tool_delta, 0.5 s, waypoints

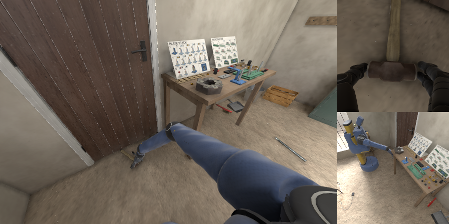R -332 1154 608, -32 93 20, 54 0 84, 127, tips 0 -76 177, 15 74 178, -15 74 178. Base. Head -14 38. Camera 1183, 0 62 78, 100 0 0

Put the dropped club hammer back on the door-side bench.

R500500502500500500501t500500500i500501500m500500500 B500500500
